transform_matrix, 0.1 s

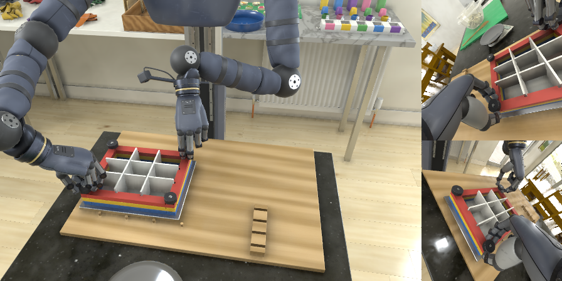R 578 -166 77, 0 0 -100, -48 88 0, 22, tips 15 27 124, 24 64 126, 6 65 126, -10 40 66, -22 39 59. L 424 38 77, 0 0 -100, -97 -26 0, 24, tips 15 -26 124, 24 -64 126, 7 -66 125, -10 -40 66, -21 -39 59. Base. Camera 1074 203 635, -77 -12 -62, -14 99 -2
right matrix: -0.875 -0.484 0.000 0.578 -0.484 0.875 -0.003 -0.166 0.002 -0.002 -1.000 0.077; gripper: 0.022; thumb: 0.015 0.027 0.124; index: 0.024 0.064 0.126; middle: 0.006 0.065 0.126; ring: -0.010 0.040 0.066; little: -0.022 0.039 0.059
left matrix: 0.259 -0.966 0.000 0.424 -0.966 -0.259 0.000 0.038 0.000 0.000 -1.000 0.077; gripper: 0.024; thumb: 0.015 -0.026 0.124; index: 0.024 -0.064 0.126; middle: 0.007 -0.066 0.125; ring: -0.010 -0.040 0.066; little: -0.021 -0.039 0.059
base: 0.000 0.000 0.000

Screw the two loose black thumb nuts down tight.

right matrix: -0.955 -0.296 -0.001 0.578 -0.296 0.955 -0.003 -0.166 0.002 -0.002 -1.000 0.077; gripper: 0.006; thumb: 0.017 0.047 0.119; index: 0.023 0.055 0.123; middle: 0.006 0.057 0.122; ring: -0.010 0.040 0.063; little: -0.021 0.039 0.057
left matrix: 0.053 -0.999 0.000 0.423 -0.999 -0.053 0.000 0.036 0.000 0.000 -1.000 0.076; gripper: 0.006; thumb: 0.016 -0.038 0.121; index: 0.023 -0.060 0.124; middle: 0.006 -0.058 0.123; ring: -0.010 -0.040 0.063; little: -0.021 -0.039 0.057
